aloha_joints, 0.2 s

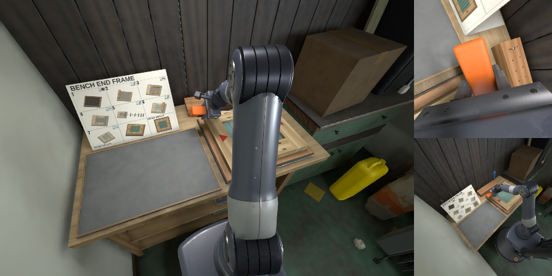R joints 17 39 85 44 35 -135, 629 -82 124, 55 25 -80, 84 -15 53, 42. Torso joints 507. Base. Head -20 49. Camera 15 126 680, 62 -23 -75, -35 -94 0
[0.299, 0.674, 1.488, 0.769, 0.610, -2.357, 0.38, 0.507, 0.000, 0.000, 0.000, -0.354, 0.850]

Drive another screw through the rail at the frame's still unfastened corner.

[0.301, 0.674, 1.488, 0.771, 0.610, -2.360, 0.29, 0.507, 0.000, 0.000, 0.000, -0.352, 0.848]
